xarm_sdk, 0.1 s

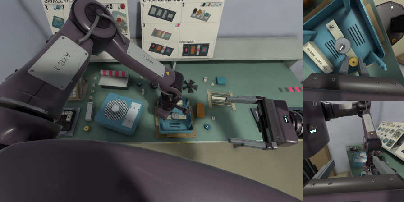R 309 -168 362, -4 98 -21, 100 5 5, 110. L 416 11 49, 0 0 -100, -93 36 0, 23. Base. Camera 119 14 702, 49 12 -86, 24 -97 0
right.set_servo_cartesian([309.4, -167.7, 362.2, 168.0, -77.5, 104.9])
right.set_gripper_position(850)
left.set_servo_cartesian([415.7, 11.5, 48.8, 179.9, 0.1, -111.1])
left.set_gripper_position(180)
base.move(0.0, 0.0, 0.0)

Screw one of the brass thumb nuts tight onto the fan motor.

right.set_servo_cartesian([309.7, -168.0, 362.4, 167.9, -77.4, 105.0])
left.set_servo_cartesian([415.6, 11.4, 46.3, 180.2, -0.2, -138.6])
left.set_gripper_position(265)
